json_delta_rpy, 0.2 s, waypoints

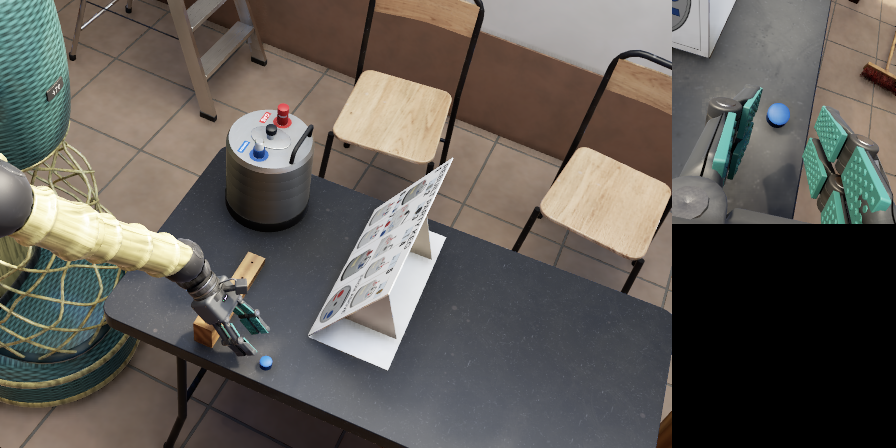R 769 -274 84, 66 -5 -75, -8 -100 0, 48. Camera 1081 -1120 1535, -13 64 -76, 94 31 10

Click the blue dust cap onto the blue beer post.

{"arm": {"position": {"x": 34.1, "y": -1.0, "z": -35.3}}}
